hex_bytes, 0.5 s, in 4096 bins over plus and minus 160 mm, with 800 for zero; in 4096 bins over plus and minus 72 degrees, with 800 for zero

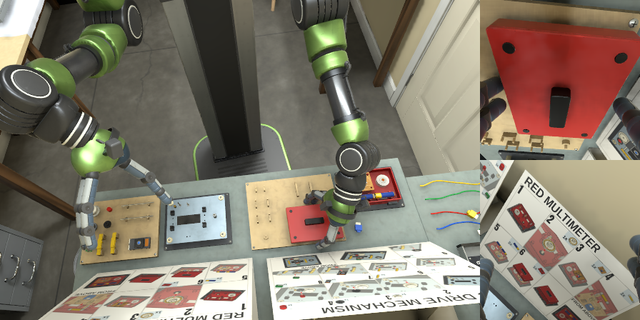R -233 488 165, 30 61 -74, -60 -48 -64, 126, tips 0 -75 146, 12 74 147, -12 74 147. L 122 822 248, -36 93 -3, 7 0 -100, 105, tips 0 62 146, 12 -60 147, -12 -60 146. Base. Camera 845, -8 88 47, 100 10 0

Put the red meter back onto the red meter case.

8008008008008008000008008008008008008008008008007FA7FF80880080080058380076F80980089B80180089A805800800800
